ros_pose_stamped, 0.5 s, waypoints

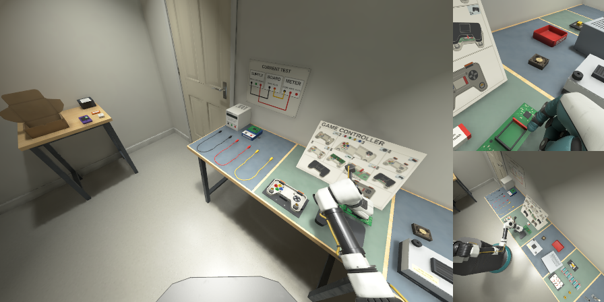R 418 -541 85, 39 -17 -91, -41 -91 -1, 40, tips 15 9 124, 15 84 126, 7 44 74, -10 40 66, -21 39 59. Base. Camera 85 -6 691, 76 -1 -65, -1 -100 0
pose: {position: {x: 0.4185, y: -0.5410, z: 0.0851}, orientation: {x: 0.954, y: -0.206, z: 0.212, w: 0.041}}
gripper: {position: 0.0401}
thumb: {thumb_x: 0.0151, thumb_y: 0.0089, thumb_z: 0.1243}
index: {index_x: 0.0149, index_y: 0.0843, index_z: 0.1257}
middle: {middle_x: 0.0066, middle_y: 0.0437, middle_z: 0.0740}
ring: {ring_x: -0.0098, ring_y: 0.0402, ring_z: 0.0660}
little: {little_x: -0.0214, little_y: 0.0388, little_z: 0.0593}
base: {forward: 0.0000, left: 0.0000, turn_left: 0.000}

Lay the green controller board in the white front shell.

pose: {position: {x: 0.4130, y: -0.5841, z: 0.0468}, orientation: {x: 0.916, y: -0.339, z: 0.200, w: 0.072}}
thumb: {thumb_x: 0.0149, thumb_y: 0.0089, thumb_z: 0.1243}
index: {index_x: 0.0149, index_y: 0.0845, index_z: 0.1257}
middle: {middle_x: 0.0066, middle_y: 0.0436, middle_z: 0.0739}
ring: {ring_x: -0.0098, ring_y: 0.0402, ring_z: 0.0662}
little: {little_x: -0.0209, little_y: 0.0388, little_z: 0.0589}
base: {forward: -0.0001, left: 0.0000, turn_left: 0.000}
